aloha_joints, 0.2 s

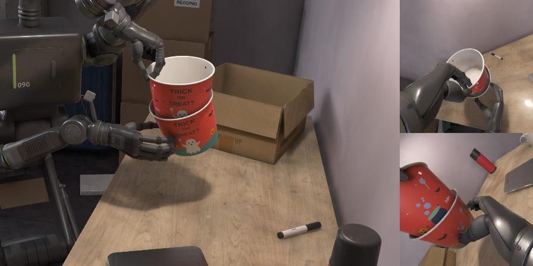R joints 48 1 -47 92 -155 31 -76, 539 203 1013, 2 100 4, 99 -2 -11, 78, tips 11 8 125, 21 99 124, 4 103 123, -12 106 121, -28 108 100. L joints 140 7 -121 67 -81 114 -65, 540 157 1168, 3 14 -99, -24 -96 -15, 0, tips 15 -39 124, 24 -50 124, 6 -50 124, -10 -43 56, -22 -41 51. Torso joints 231. Camera 1668 -411 1556, -78 50 -39, 51 86 9
[2.451, 0.126, -2.104, 1.173, -1.420, 1.982, -1.142, 0.00, 0.015, -0.039, 0.124, 0.024, -0.050, 0.124, 0.006, -0.050, 0.124, -0.010, -0.043, 0.056, -0.022, -0.041, 0.051, 0.834, 0.011, -0.824, 1.611, -2.700, 0.535, -1.318, 0.81, 0.011, 0.008, 0.125, 0.021, 0.099, 0.124, 0.004, 0.103, 0.123, -0.012, 0.106, 0.121, -0.028, 0.108, 0.100, 0.231]

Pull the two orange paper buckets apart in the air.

[2.451, 0.127, -2.102, 1.167, -1.417, 1.982, -1.146, 0.00, 0.019, -0.071, 0.108, 0.019, -0.035, 0.116, 0.005, -0.034, 0.114, -0.011, -0.043, 0.056, -0.022, -0.041, 0.051, 0.827, 0.011, -0.828, 1.607, -2.703, 0.525, -1.321, 0.67, 0.015, 0.013, 0.128, 0.021, 0.091, 0.127, 0.004, 0.096, 0.126, -0.013, 0.100, 0.122, -0.028, 0.100, 0.105, 0.231]
